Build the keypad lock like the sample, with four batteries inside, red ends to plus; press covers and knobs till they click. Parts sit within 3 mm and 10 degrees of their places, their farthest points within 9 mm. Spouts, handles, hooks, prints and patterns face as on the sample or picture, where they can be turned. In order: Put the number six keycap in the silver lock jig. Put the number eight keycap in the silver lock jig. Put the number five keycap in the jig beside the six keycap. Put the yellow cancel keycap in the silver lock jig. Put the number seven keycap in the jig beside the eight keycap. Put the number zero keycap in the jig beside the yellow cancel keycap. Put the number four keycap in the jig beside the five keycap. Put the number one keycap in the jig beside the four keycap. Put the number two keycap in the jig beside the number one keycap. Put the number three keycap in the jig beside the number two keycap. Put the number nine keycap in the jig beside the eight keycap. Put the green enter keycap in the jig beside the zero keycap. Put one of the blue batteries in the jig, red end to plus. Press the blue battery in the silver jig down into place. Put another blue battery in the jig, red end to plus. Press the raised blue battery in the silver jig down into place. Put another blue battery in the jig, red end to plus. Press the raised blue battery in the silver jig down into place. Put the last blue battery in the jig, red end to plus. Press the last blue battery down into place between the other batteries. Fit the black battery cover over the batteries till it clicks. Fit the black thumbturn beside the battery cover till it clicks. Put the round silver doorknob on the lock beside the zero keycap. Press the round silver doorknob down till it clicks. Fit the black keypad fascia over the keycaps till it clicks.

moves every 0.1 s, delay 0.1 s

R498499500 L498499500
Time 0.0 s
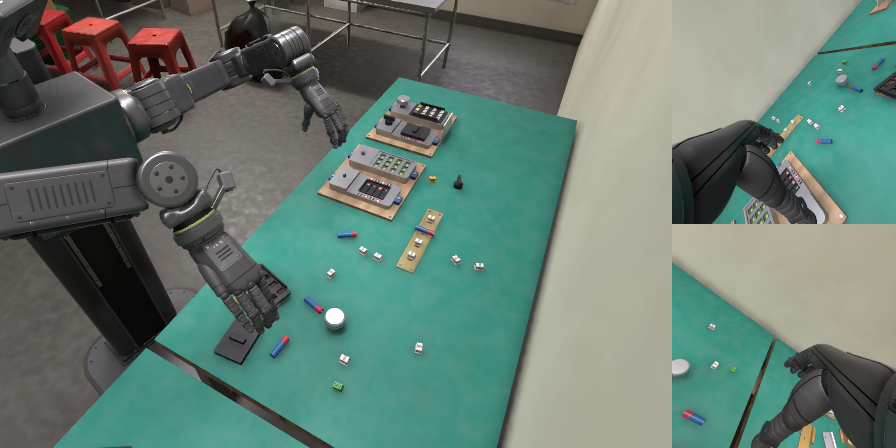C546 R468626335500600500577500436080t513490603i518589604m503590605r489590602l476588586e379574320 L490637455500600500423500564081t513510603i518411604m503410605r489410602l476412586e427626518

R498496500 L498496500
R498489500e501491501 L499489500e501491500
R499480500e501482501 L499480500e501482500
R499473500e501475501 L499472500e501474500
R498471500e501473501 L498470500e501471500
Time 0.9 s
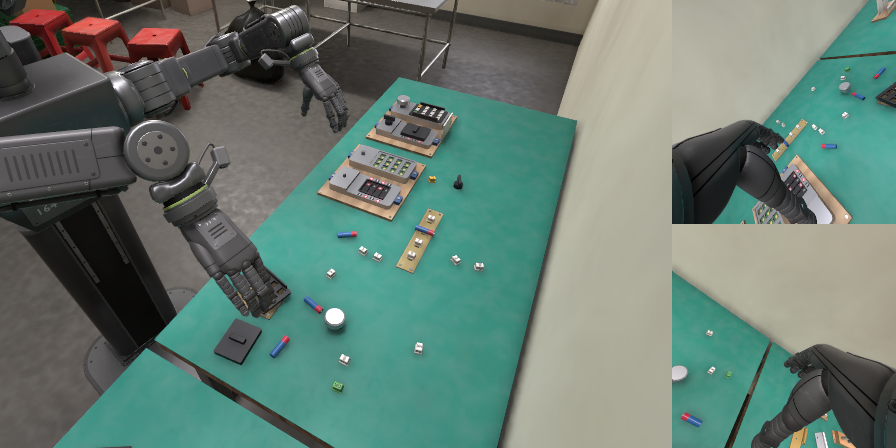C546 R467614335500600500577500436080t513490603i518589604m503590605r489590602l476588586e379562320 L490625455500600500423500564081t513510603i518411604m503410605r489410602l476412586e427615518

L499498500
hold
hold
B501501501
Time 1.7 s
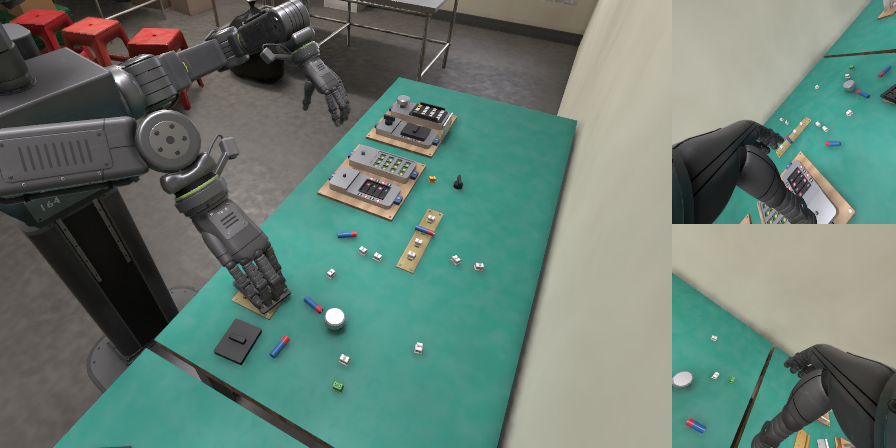C546 R473614339500600500579500438080t513490603i518589604m503590605r489590602l476588586e384562322 L491624460500600500421500562081t513510603i518411604m503410605r489410602l476412586e427615521

B522538545
B526545553
B529550560
B531554565
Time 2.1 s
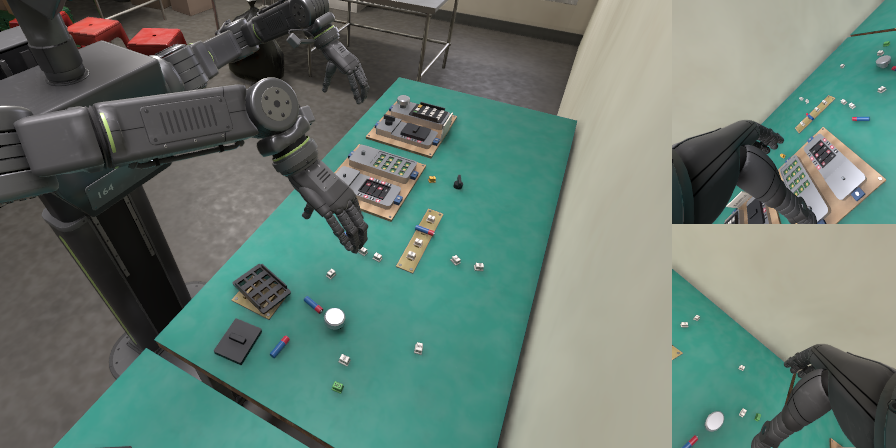C546 R507614369500600500588500452080t513490603i518589604m503590605r489590602l476588586e423562338 L505625491500600500412500548081t513510603i518411604m503410605r489410602l476412586e431615541

B532558569
B533560571
B534561572
B534561572
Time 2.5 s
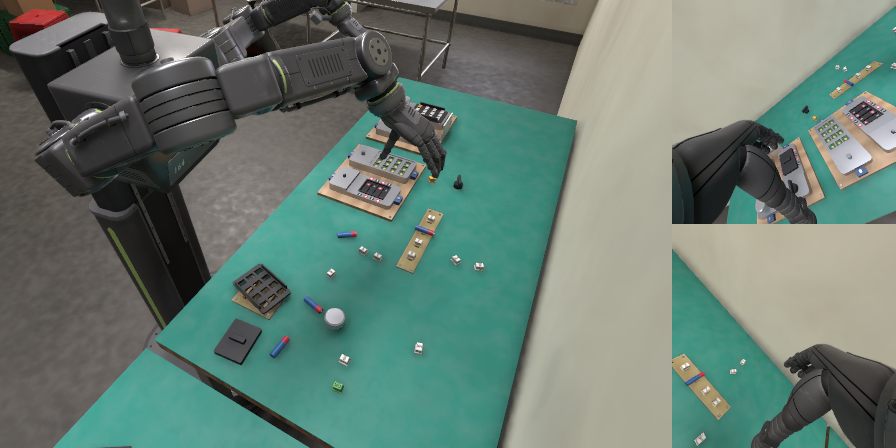C546 R537614408499600500595500469080t513490603i518589604m503590605r489590602l476588586e455562358 L513625528500600500405500531081t513510603i518411604m503410605r489410602l476412586e431615560

B533559570
B531555565
B528550560
B526545554
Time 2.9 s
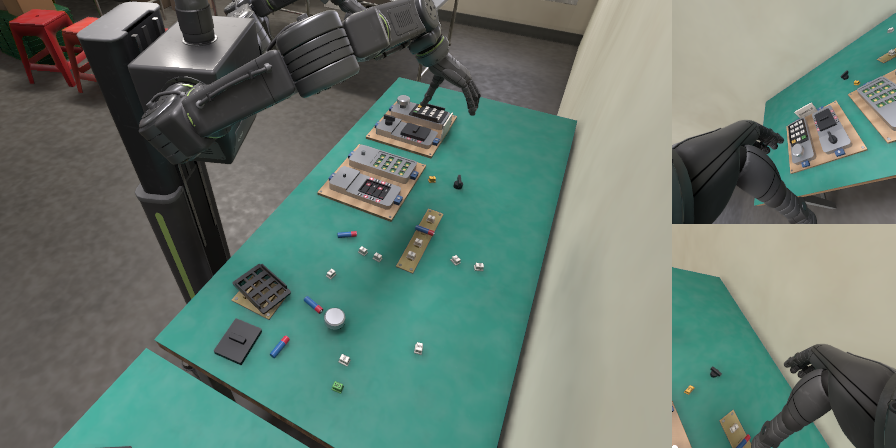C546 R563614462499600500600501491080t513490603i518589604m503590605r489590602l476588586e498562399 L513625574500600500400500509081t513510603i518411604m503410605r489410602l476412586e424615589

B523539546
B519531537
B514523528
B509515519
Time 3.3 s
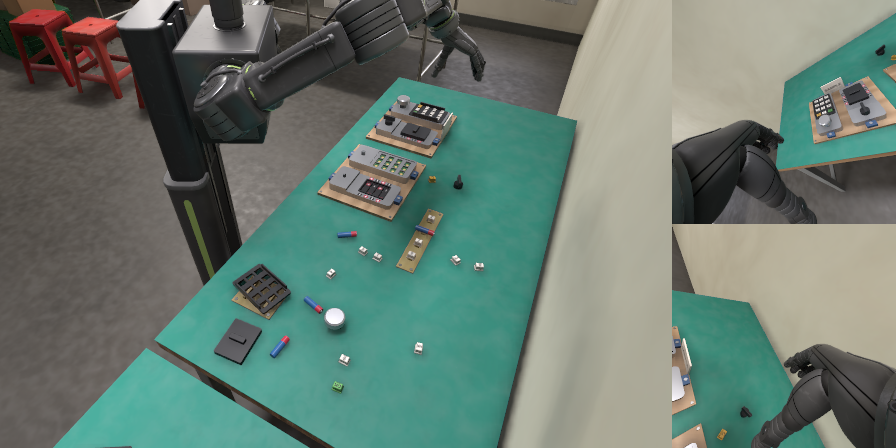C546 R572614493499600499600501503080t513490603i518589604m503590605r489590602l476588586e514562422 L509625597500600499400500497081t513510603i518411604m503410605r489410602l476412586e419615602

hold
hold
hold
hold
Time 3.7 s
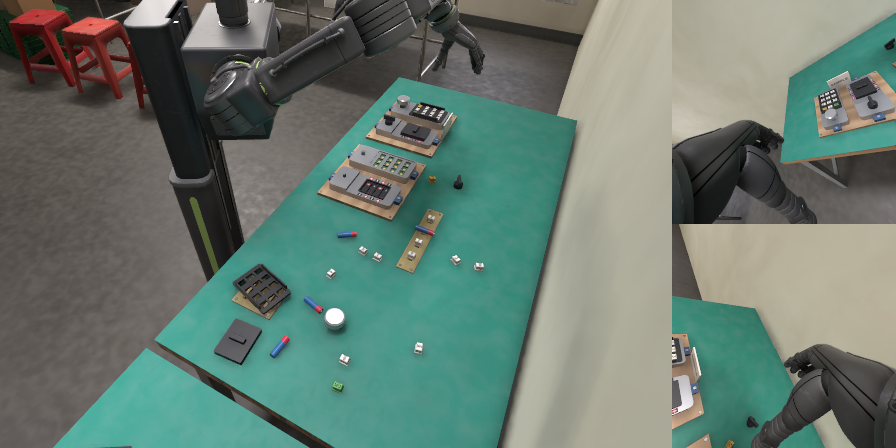C546 R572614495500600500600500504080t513490603i518589604m503590605r489590602l476588586e516562425 L507624599500600500400500496081t513510603i518411604m503410605r489410602l476412586e418615604

hold
hold
hold
hold
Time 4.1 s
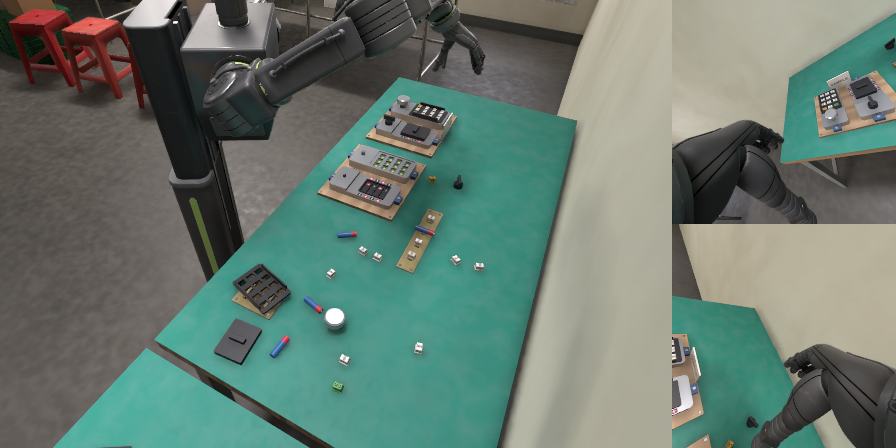C546 R572614496500600500600500504080t513490603i518589604m503590605r489590602l476588586e516562425 L508625600500600500400500496081t513510603i518411604m503410605r489410602l476412586e418615604

hold
hold
hold
hold
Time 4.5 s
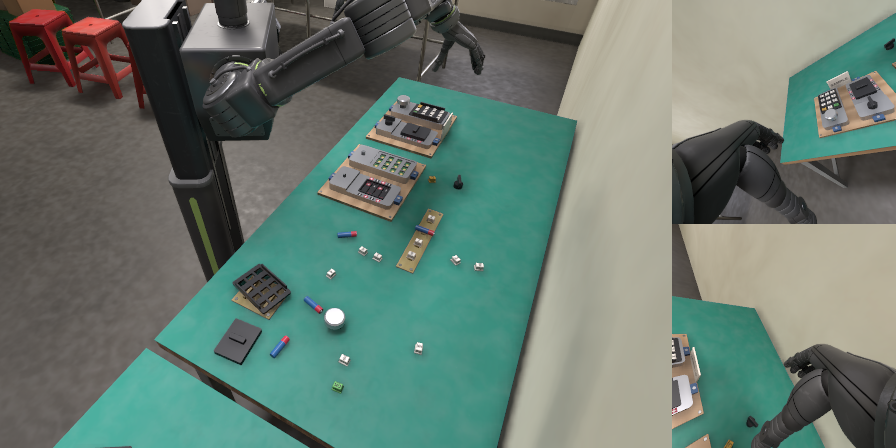C546 R572614495500600500600500504080t513490603i518589604m503590605r489590602l476588586e516562425 L508625599500600500400500496081t513510603i518411604m503410605r489410602l476412586e418615604

hold
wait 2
Ri499500500m500490501r500495501l500499500
Ri497500500m500463490r500472498l501485506
Ri496500500m501451469r501448478l504459500
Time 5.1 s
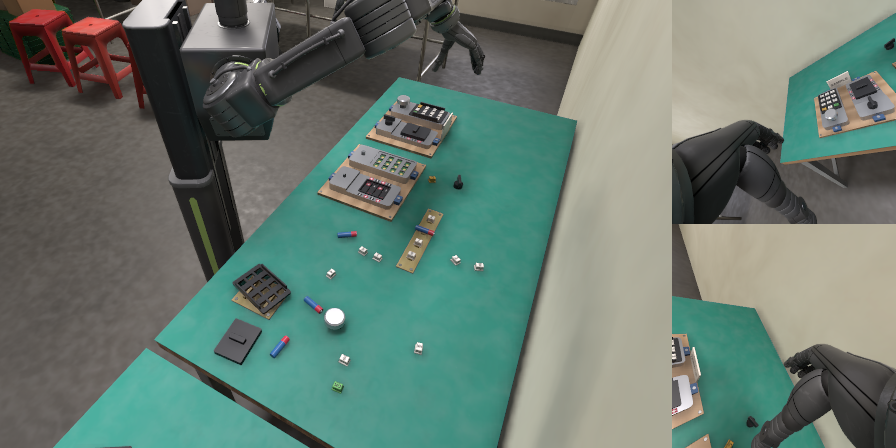C546 R572614495500600500600500504080t513490603i517589604m503587606r489589602l476587586e516562425 L508625599500600500400500496081t513510603i518411604m503410605r489410602l476412586e419615604

Ri496500500m502465462r502455460l506448478
Rm501485472r500477459l504465462
Rr501495476l502488468
Rm500498494l500501485
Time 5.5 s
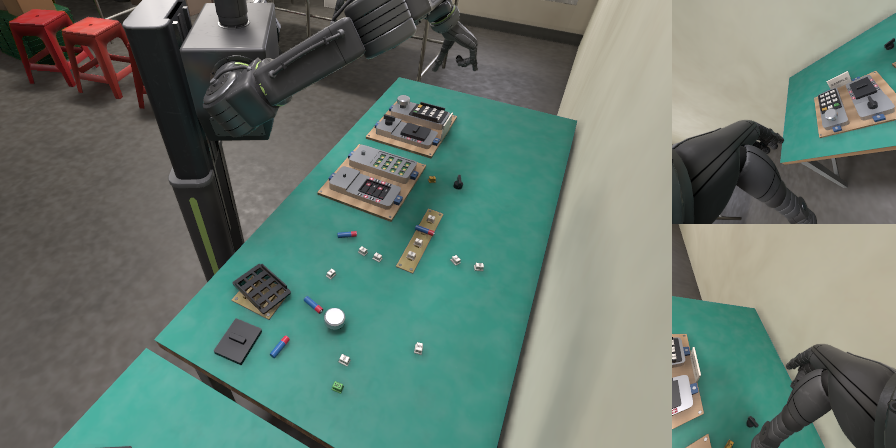C546 R572614495500600500600500504061t513490603i513589604m505538569r491534565l482533567e516562425 L508625599500600500400500496081t513510603i518411604m503410605r489410602l476412586e419615604

Rl500500495
R499500499501500500500r500500498l500500497
R496503501505502503500r500500499
R492509505513505509500
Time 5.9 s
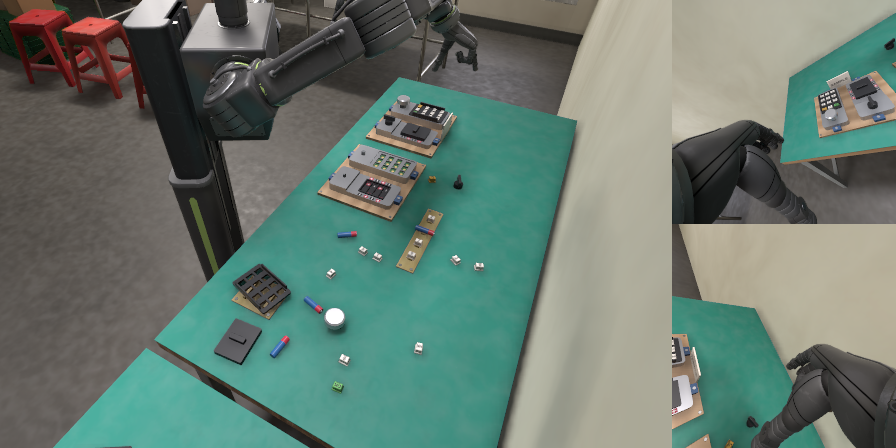C546 R572614496500600500600500504060t513489603i513589604m505536563r492534556l482533551e516562425 L508625599500600500400500496081t513510603i518411604m503410605r489410602l476412586e419615604

R486516511525510517500e507514486
R480520516537517526500e509520478
R475518521549526536500e510527470
R474511523559536547500e510536461
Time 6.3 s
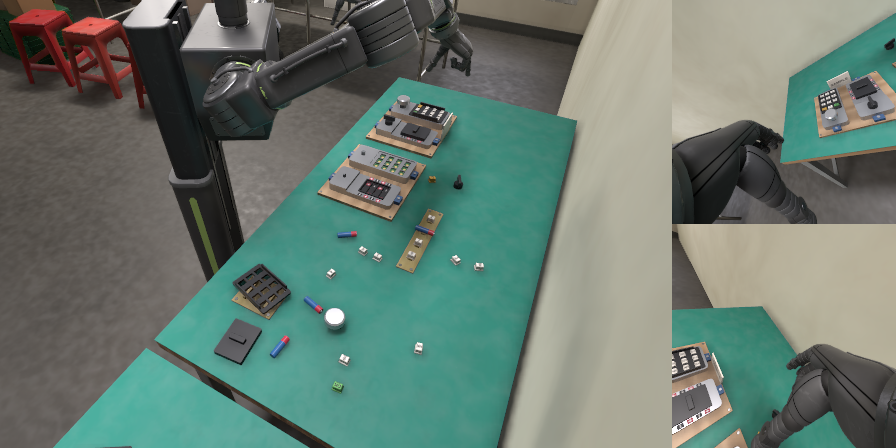C546 R567619500483594528598520495060t513489603i513589604m505536563r492534556l482533550e519568419 L508625599500600500400500496081t513510603i518411604m503410605r489410602l476412586e419615604

R479499520567547560500e509545454
R490485511572557572500e505552448
R509475493575565586500e498557442
R530474469576571598500
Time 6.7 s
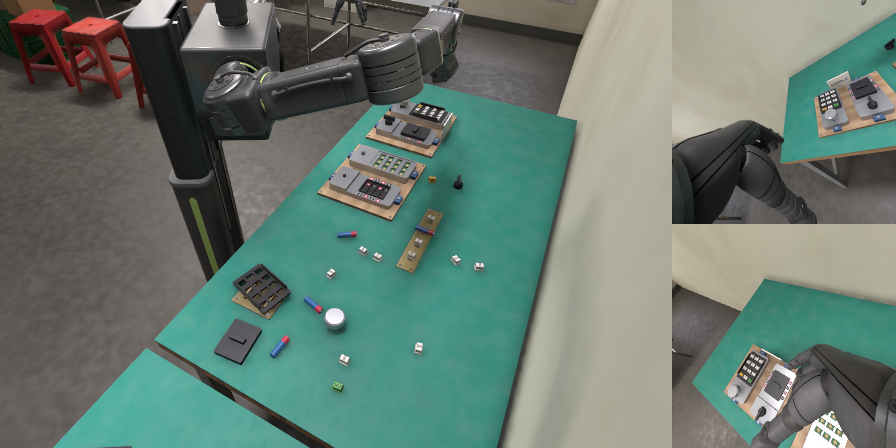C546 R561617509473531591558580490060t513489603i513589604m505536563r492534556l482533550e520582404 L508625599500600500400500496081t513510603i518411604m503410605r489410602l476412586e418615604

R551483440577575609500
R564503410578576616500
R566532383579576620500
R555562363581576620500
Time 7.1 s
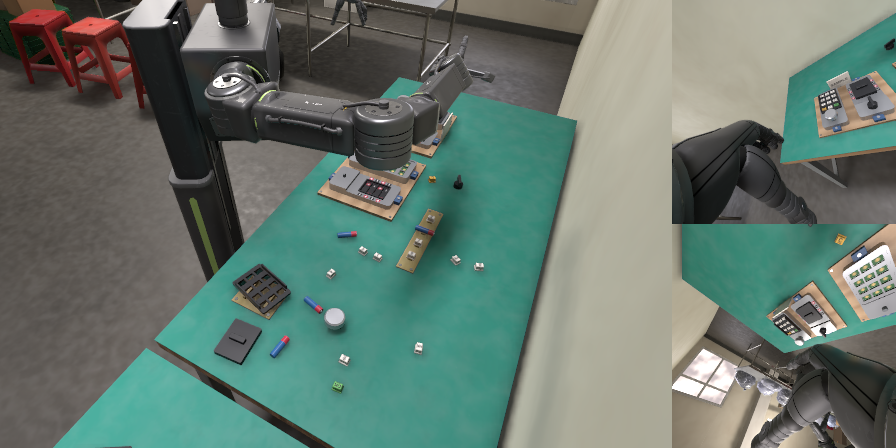C546 R579610492560468573468574559060t513489603i513589604m505536563r492534556l482533550e513600384 L508625599500600500400500496081t513510603i518411604m503410605r489410602l476412586e418615604

R532589354581576615500
R504602353579578606500e440535448
R477594359571579590500e438519453
R455576370560579574500
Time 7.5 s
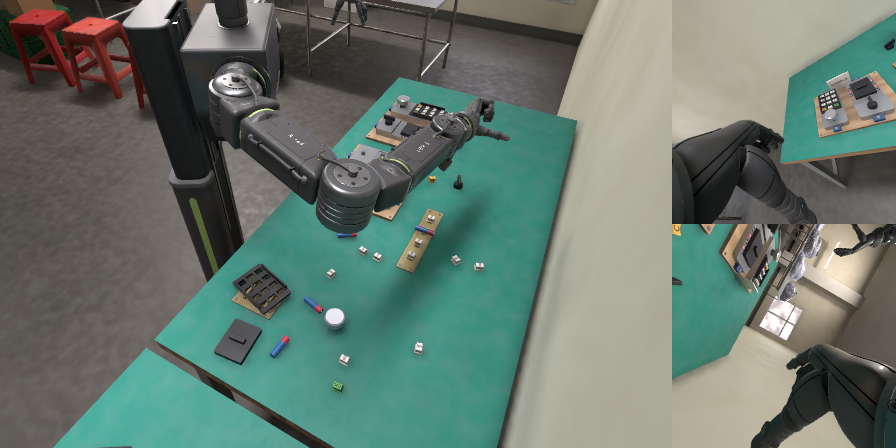C546 R590638445588548502514470594060t513489603i513589604m505536563r492534556l482533550e496613367 L508625599500600500400500496081t513510603i518411604m503410605r489410602l476412586e418615604

R439558385548577560500
R430545402538571549500
R429534419529564540500
R433525436521555532500
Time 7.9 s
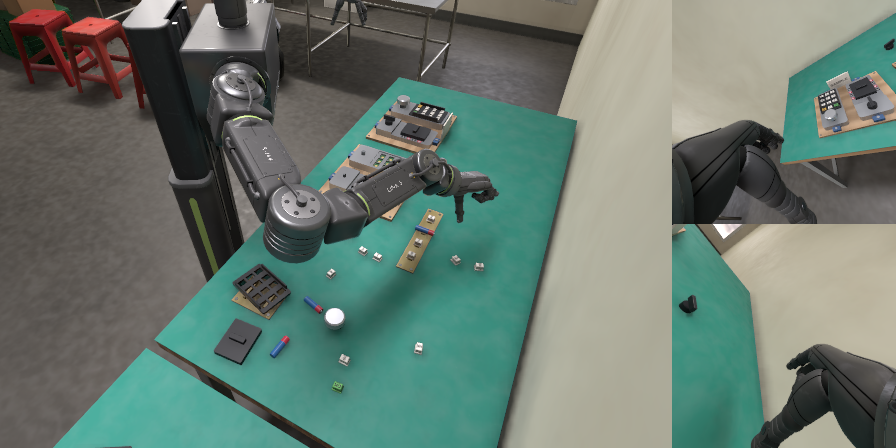C546 R571659409532594491592471528060t513489603i513589604m505536563r492534556l482533550e477611357 L508625599500600500400500496081t513510603i518411604m503410605r489410602l476412586e419615604

R442517452514545525500
R455511466509533518500
R470506479505521511500
R483502489502511506500
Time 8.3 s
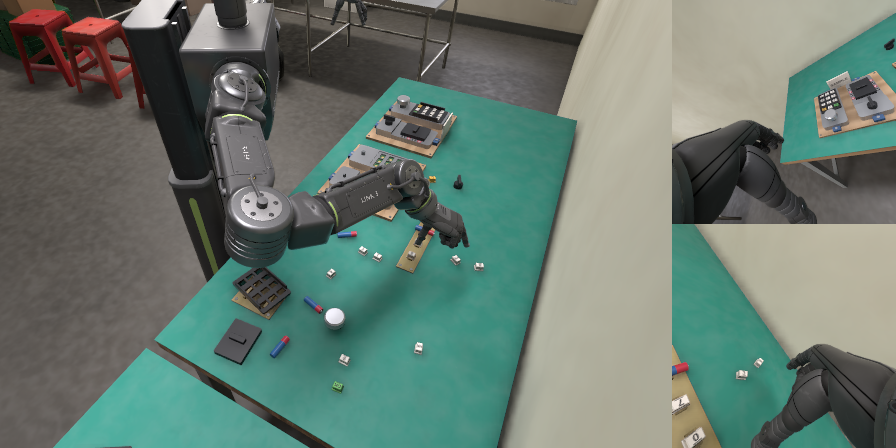C546 R554664395506600498598494482060t513489603i513589604m505536563r492534556l482533550e470608354 L508625599500600500400500496081t513510603i518411604m503410605r489410602l476412586e419615604

hold
hold
hold
hold
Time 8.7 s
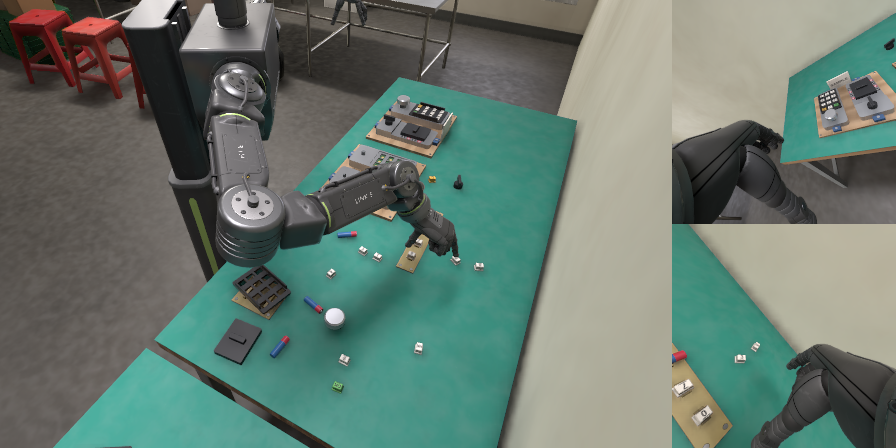C546 R550665393500600500596500473060t513489603i513589604m505536563r492534556l482533550e468607353 L508625599500600500400500496081t513510603i518411604m503410605r489410602l476412586e419615604

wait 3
R498499499
hold
hold
R499499500
hold
hold
R499489500t500504501i500492501
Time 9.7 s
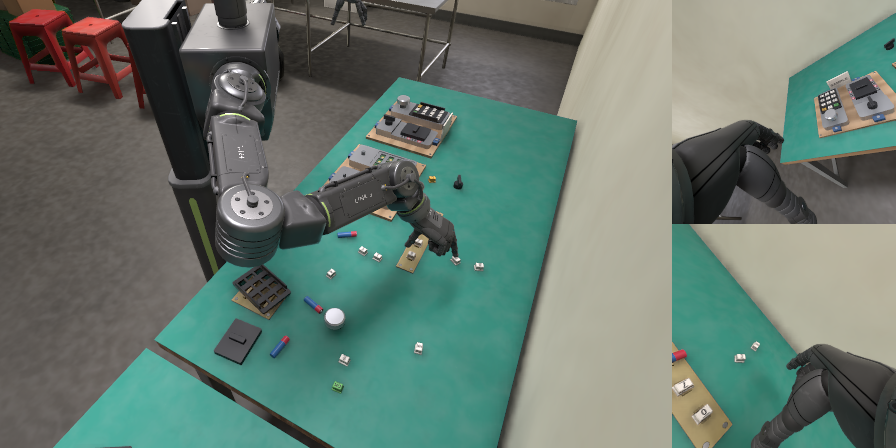C546 R550665393500600500596500473060t513489603i513589604m505536563r492534556l482533550e468607353 L508625599500600500400500496081t513510603i518411604m503410605r489410602l476412586e419615604

R501480498t500509501i500486501
R514477489t500512501i500485501
R528481478t500513500i500487500
R542490468t500512500i500487500
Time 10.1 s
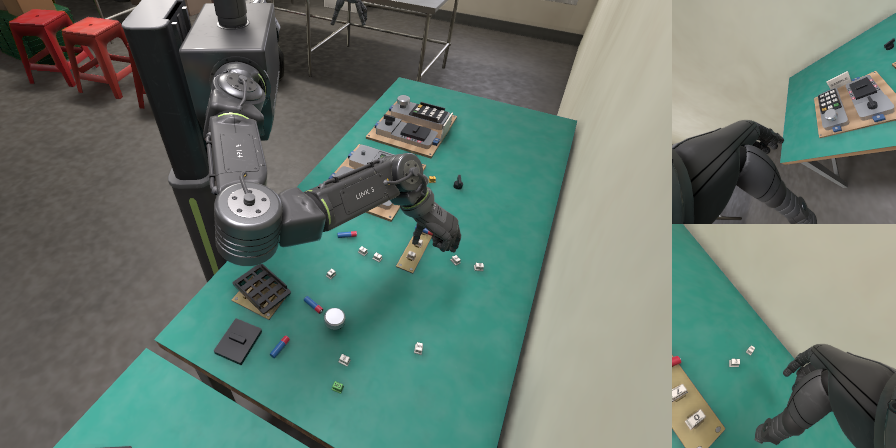C546 R553659390500600500596500473039t513502605i513571605m505536563r492534556l482533550e468606353 L508625599500600500400500496081t513510603i518411604m503410605r489410602l476412586e419615604

R548497461t500512500i500488500
R544505454t500512500i500488500
R534511448t500510500i500495500
R510517446t500509500i500495500
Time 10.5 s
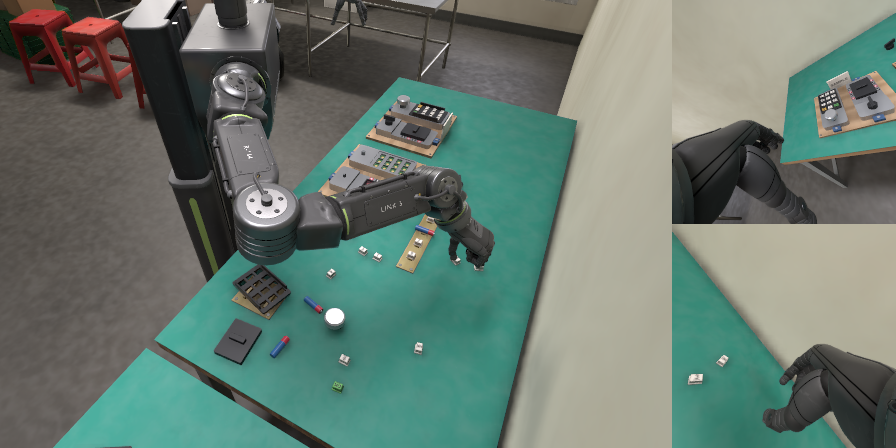C546 R566659379499600500596501473019t513515605i513558605m505536563r492534556l482533550e474608355 L508625599500600500400500496081t513510603i518411604m503410605r489410602l476412586e419615604

R485521448t500501499i500495499
R464523452t501510497i502484496m500500498r500500498l500500498
R451523458t500503500i500499500m500501500r500501500l501500500
R446523462t500507499i500496499m500501499r500500499l501500500
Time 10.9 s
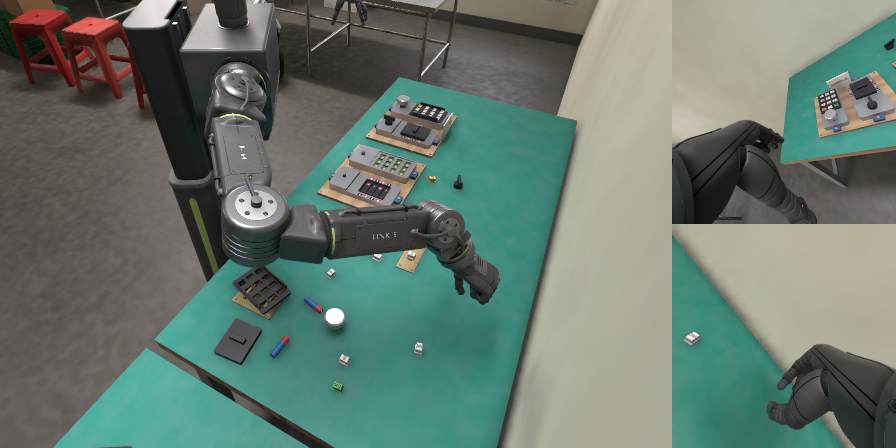C546 R563666363500600500596500473005t513524603i514548603m505536562r492534555l482533549e469608354 L508625599500600500400500496081t513510603i518411604m503410605r489410602l476412586e419615604

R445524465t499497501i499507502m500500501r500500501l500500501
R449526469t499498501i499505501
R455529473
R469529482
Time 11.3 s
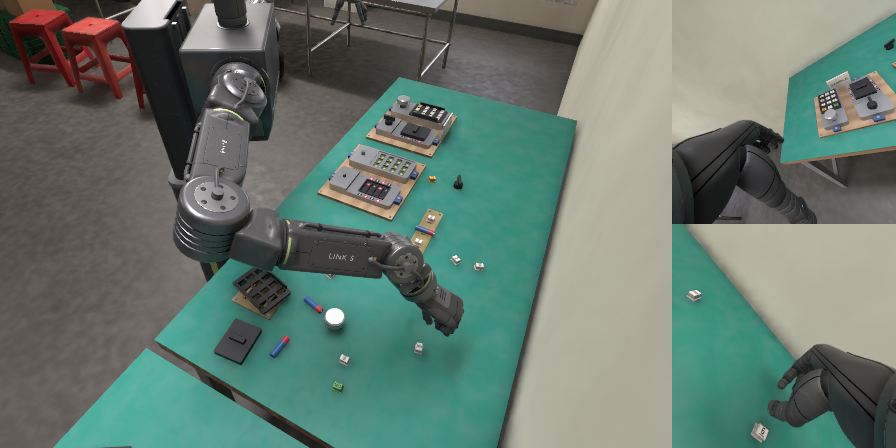C546 R544675351500600500596500473010t512523604i513554605m505536563r492534555l482533550e453601351 L508625599500600500400500496081t513510603i518411604m503410605r489410602l476412586e419615604

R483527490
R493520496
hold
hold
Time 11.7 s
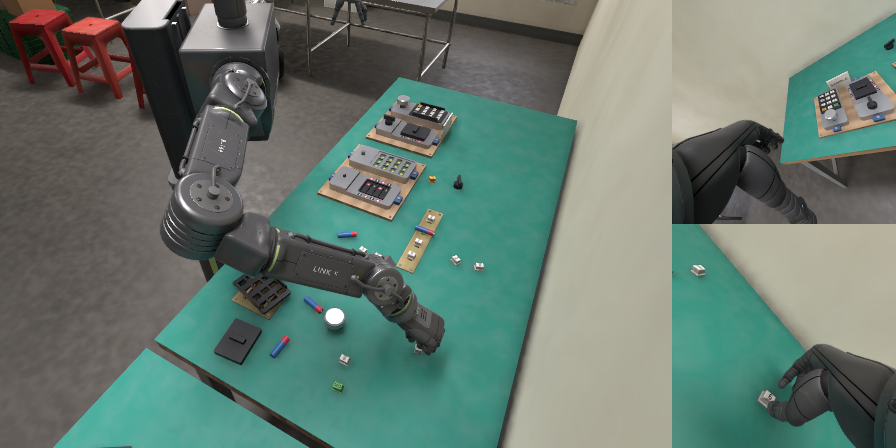C546 R540682348500600500596500473010t512523605i513555605m505536563r492534555l482533550e453601351 L508625599500600500400500496081t513510603i518411604m503410605r489410602l476412586e419615604

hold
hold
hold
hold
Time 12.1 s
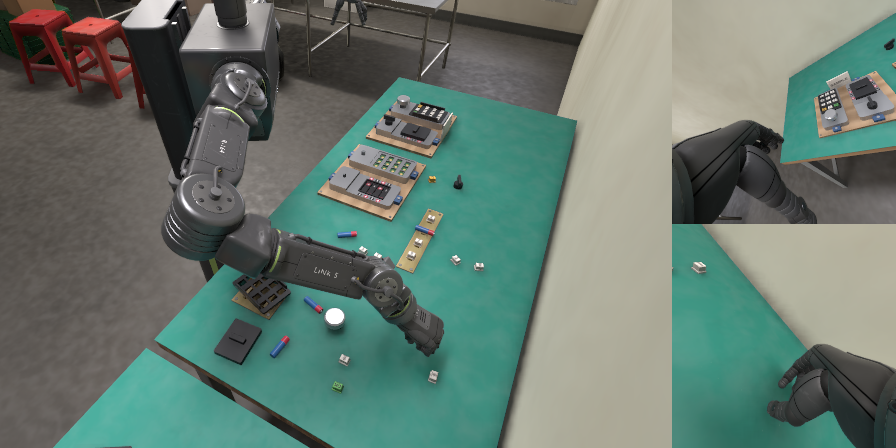C546 R540682348500600500596500473010t512523605i513555605m505536563r492534555l482533550e453601351 L508625599500600500400500496081t513510603i518411604m503410605r489410602l476412586e419615604

B501501497
B503507487
B507516470
B511525454
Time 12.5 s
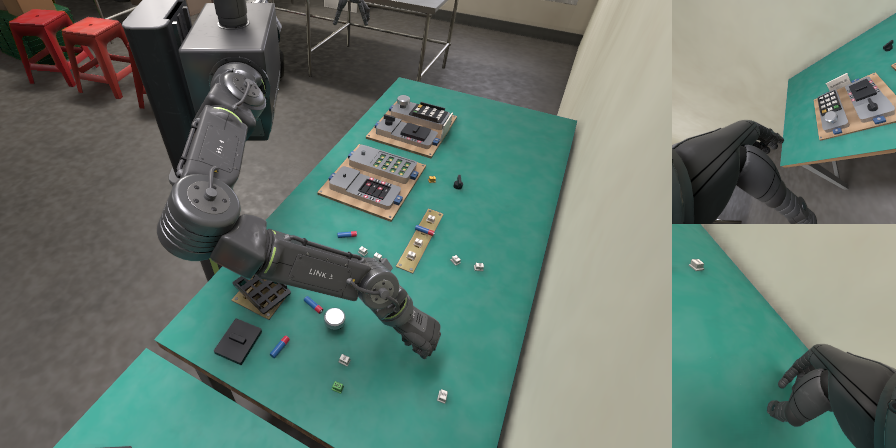C546 R536683346500600500595500469010t512523605i513555605m505536563r492534555l482533550e449601353 L513624598500600500400500500081t513510603i518411604m503410605r489410602l476412586e425615608

B514532442
B516536435
B516536432
B516533436
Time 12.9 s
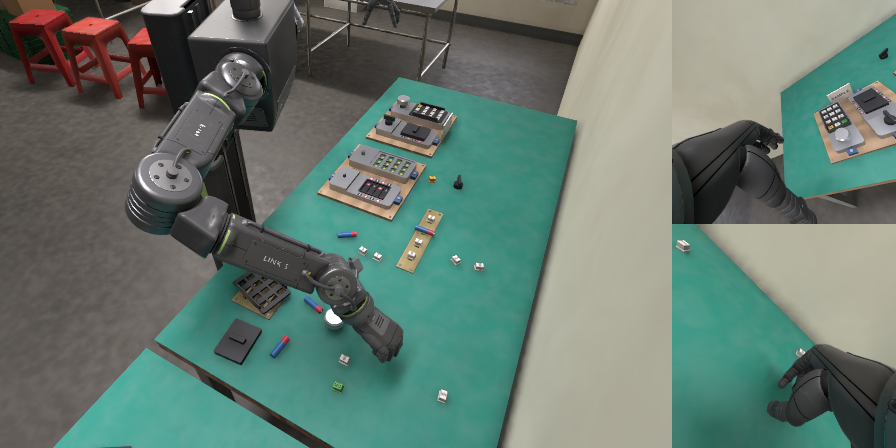C546 R516682345500600500588500452010t512523605i513555605m505536563r492534555l482533550e431601367 L541625596500600500402500519081t513510603i518411604m503410605r489410602l476412586e455615621

B513529445
B510522459
B506513475
hold
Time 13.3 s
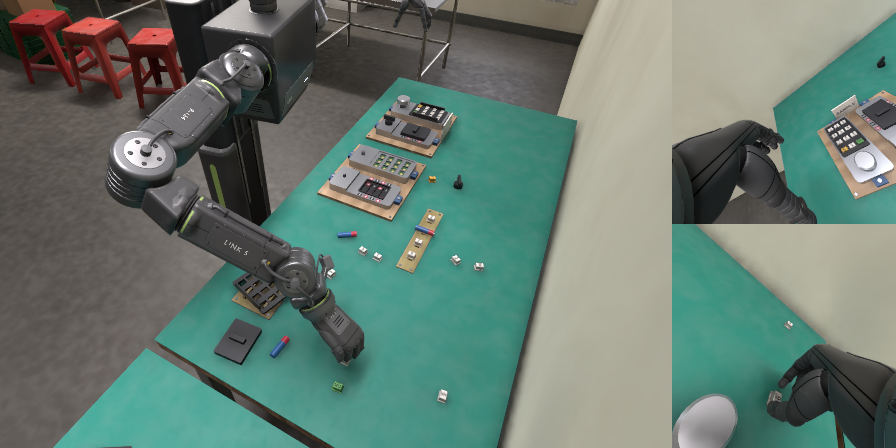C546 R503682345500600500581500441010t512523605i513555605m505536563r492534555l482533550e421601377 L560625591499600500405500531081t513510603i518411604m503410605r489410602l476412586e478615626

hold
hold
hold
hold
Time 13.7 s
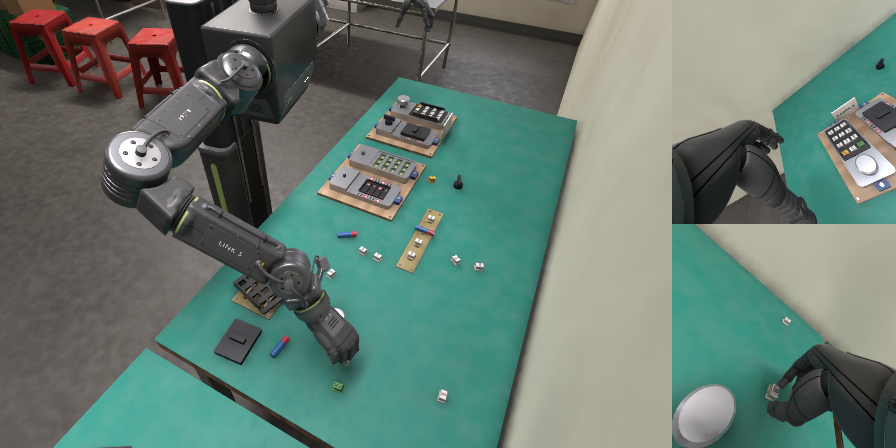C546 R502682344500600500581500441010t512523605i513555605m505536563r492534555l482533550e421601377 L559624590500600500405500531081t513510603i518411604m503410605r489410602l476412586e478615626

R500489501
R502480500500499500500
R514474496500497500500
R529473492500495500500
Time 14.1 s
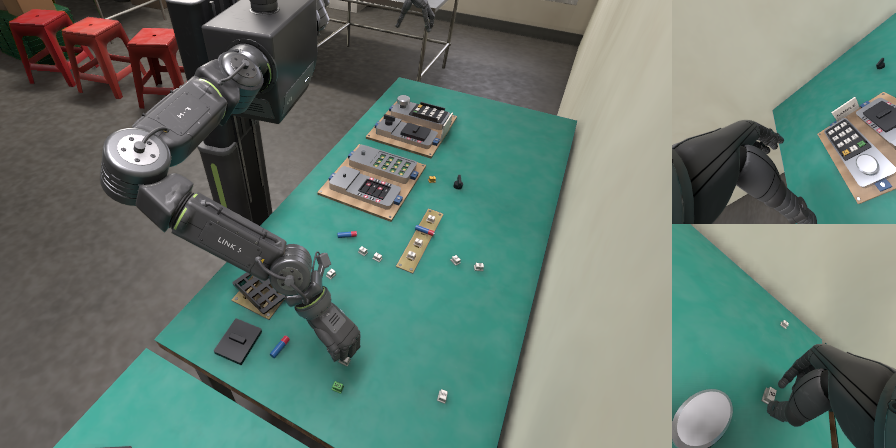C546 R503678344500600500581500442010t512523605i513555605m505536563r492534555l482533550e420600378 L559625590500600500405500531081t513510603i518411604m503410605r489410602l476412586e478615626

R545477487500493500500
R555481483500491500500
R560486482500491500500
R562489482500490500500
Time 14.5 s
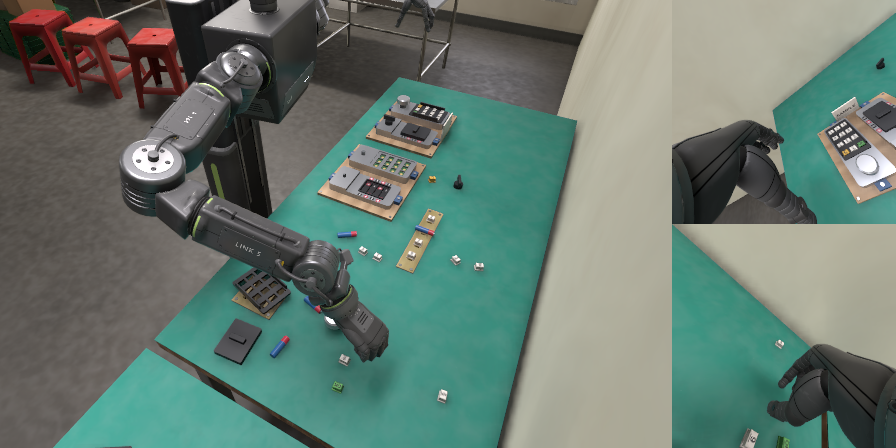C546 R519672339500600500586500449010t512523605i513555605m505536563r492534555l482533550e431606375 L559625590500600500405500531081t513510603i518411604m503410605r489410602l476412586e478615626

R563494482500490499500
R562501484499491499500
R552516487499492499500
R539528492499493500500
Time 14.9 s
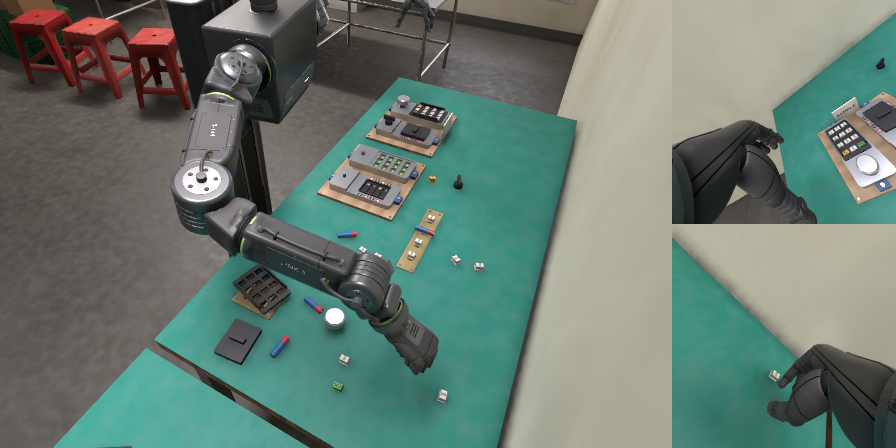C546 R538671334500600501591500458010t512523605i513555605m505536563r492534555l482533550e451615375 L559625590500600500405500531081t513510603i518411604m503410605r489410602l476412586e478615626

R523533495499495500500
R511531498
R503522499
Re505502502
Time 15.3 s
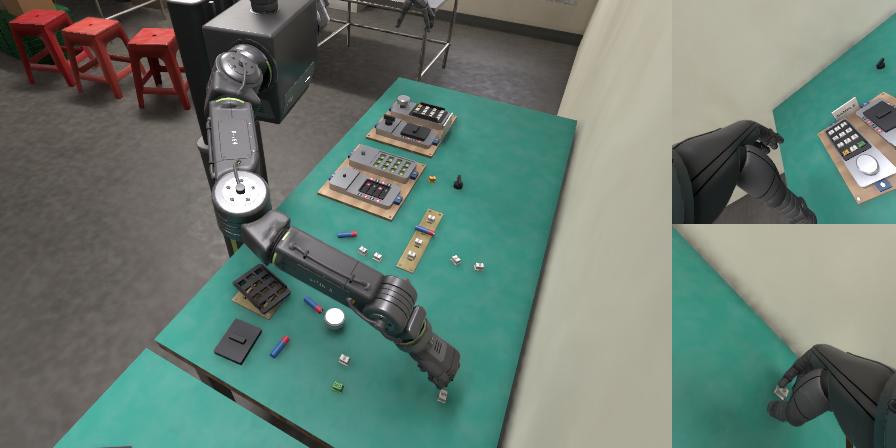C546 R544681332500600500593501462010t512523605i513555605m505536563r492534555l482533550e460620377 L559625590500600500405500531081t513510603i518411604m503410605r489410602l476412586e477615626

hold
hold
hold
hold
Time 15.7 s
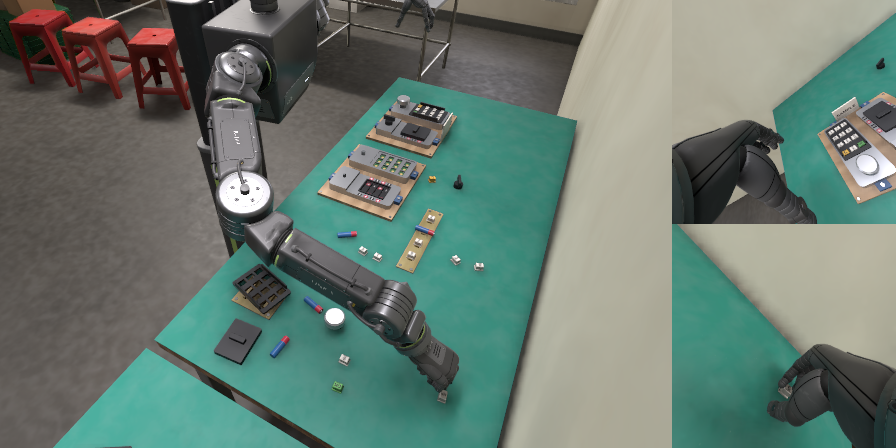C546 R544682332500600500593500462010t512523605i513555605m505536563r492534555l482533550e460620377 L559625590500600500405500531081t513510603i518411604m503410605r489410602l476412586e477615626

R501493498
R503487494
R509487484
R513492477
R511503479
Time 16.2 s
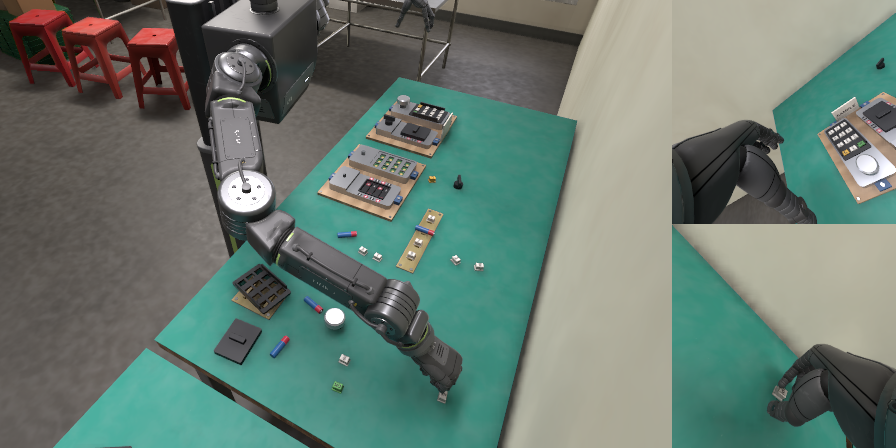C546 R545680330500600500593500462010t512523605i513555605m505536563r492534555l482533550e462620377 L559625590500600500405500531081t513510603i518411604m503410605r489410602l476412586e477615626

R507511487
hold
R500506498
hold
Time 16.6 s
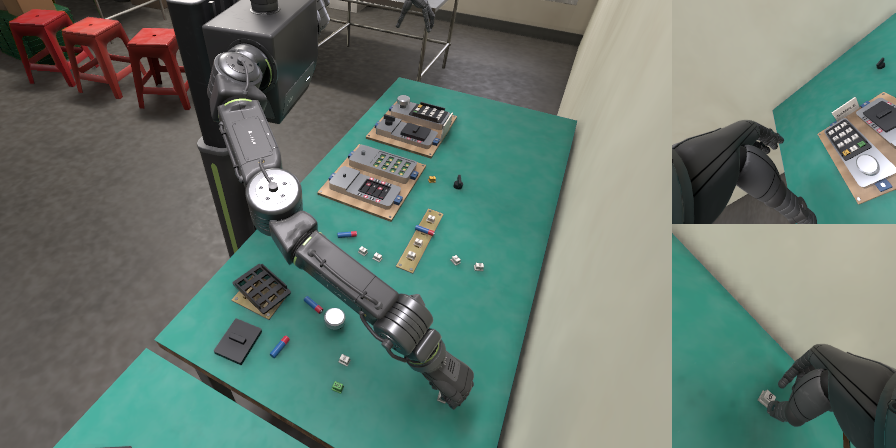C546 R548682325500600500593500462010t512523605i513555605m505536563r492534555l482533550e473622381 L560625590500600500405500531081t513510603i518411604m503410605r489410602l476412586e477615626

hold
hold
hold
R499504501
R499509501
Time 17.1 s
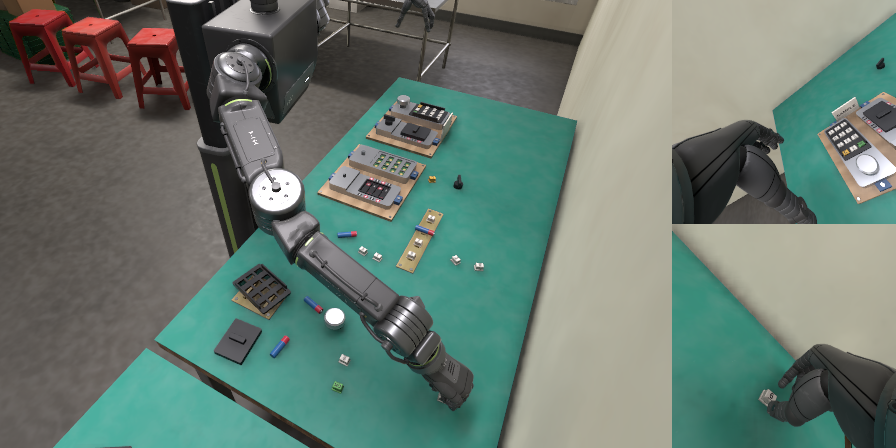C546 R548682325500600500593500462010t512523605i513555605m505536563r492534555l482533550e474622382 L559625590500600500405500531081t513510603i518411604m503410605r489410602l476412586e477615626

R499512501500499500500
R499511501
R499508500
hold
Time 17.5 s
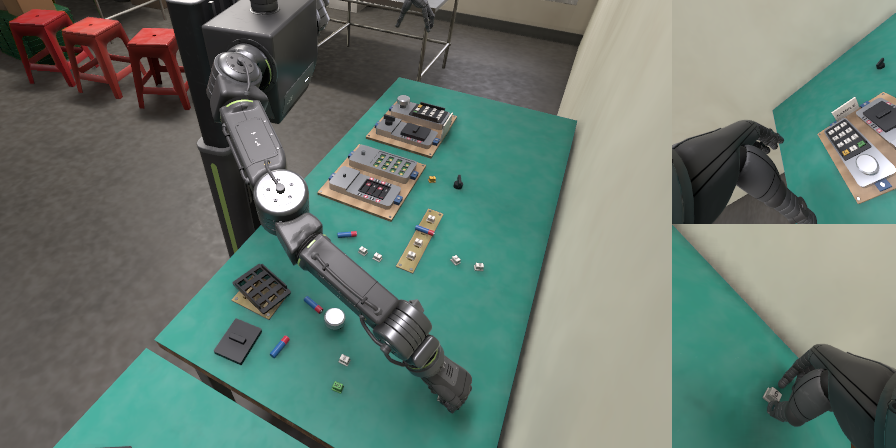C546 R548685325500600500593500463010t512523605i513555605m505536563r492534555l482533550e476624383 L559625590500600500405500531081t513510603i518411604m503410605r489410602l476412586e477615626

hold
hold
hold
R499499501500502500500t500504500i500498500
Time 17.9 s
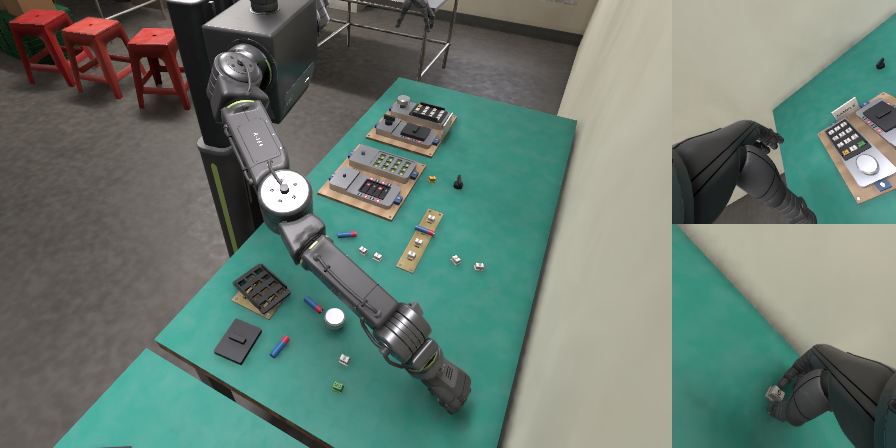C546 R548687325500600500593500463010t512523605i513555605m505536563r492534555l482533550e477624384 L559625590500600500405500531081t513510603i518411604m503410605r489410602l476412586e477615626

Rt500506500i500496500
R498499500500502500500i500496500
R499497500t500505500i500495500
R499488501t501504499i501496499
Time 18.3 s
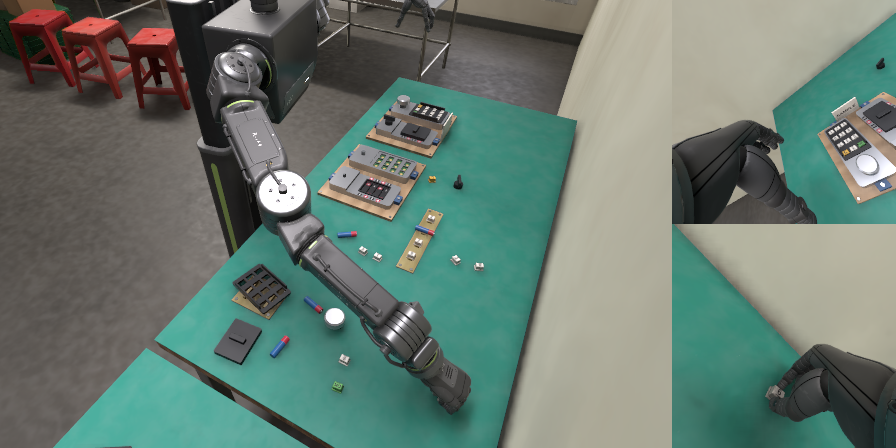C546 R548687325500600500592500461003t512528605i513551605m505536563r492534555l482533550e476624383 L559625590500600500405500531081t513510603i518411604m503410605r489410602l476412586e477615626

R499478504t501508497i501492497m500500498r500500498l501500498
R498474520500501499500t501512496i502489496m500500497
R496476539r500500497l501500498
R494483557m500500497l501500498
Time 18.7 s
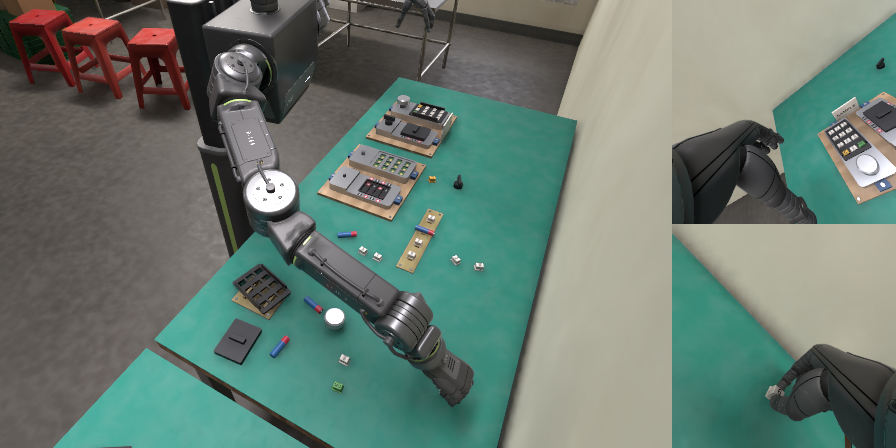C546 R548680329500600499592500460000t513530604i513549605m505536560r492534553l483533548e467621379 L559625590500600500405500531081t513510603i518411604m503410605r489410602l476412586e477615626

R493489568500501500500r500500498e456482486
R494493574m500500497r500500498l500500498
R494495575501501499500
R494496576501501499500m500500497r500500498l500500498
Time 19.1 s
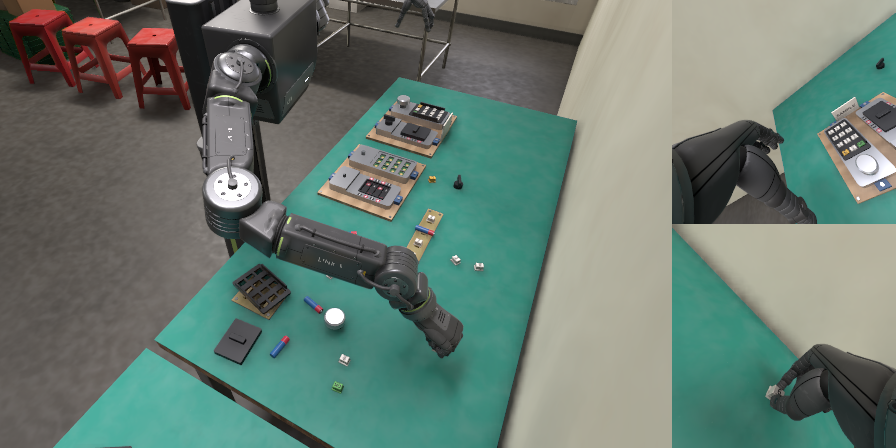C546 R547677350500600499591499459000t513530604i514549605m505537557r492534551l482533546e454616375 L559625590500600500405500531081t513510603i518411604m503410605r489410602l476412586e478615626

R494495575501501499500
R495495575m500500498r500500498l500501498
R495495574501501500500
R495495574501501500500m500501498r500501498
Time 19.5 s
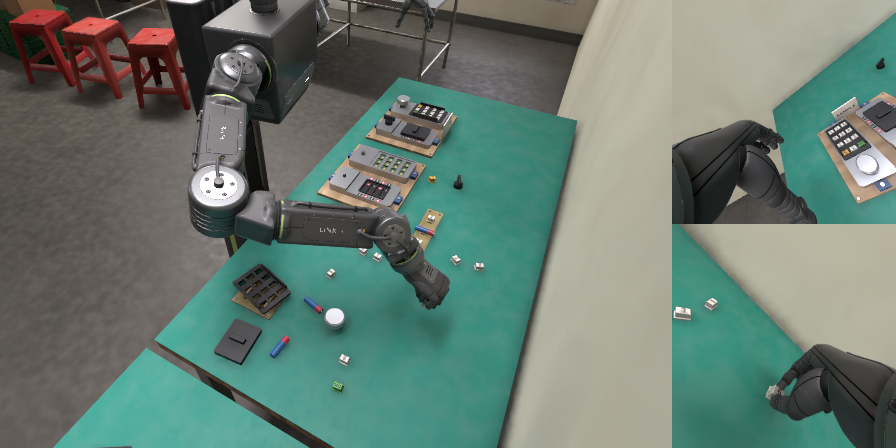C546 R545676371501600499591499458000t513530604i514549605m505537555r492533549l482534544e450615375 L559625590500600500405500531081t513510603i518411604m503410605r489410602l476412586e478615626

R495495574501502499500
R495496574
R495495574e522510505
R495496573500501500500
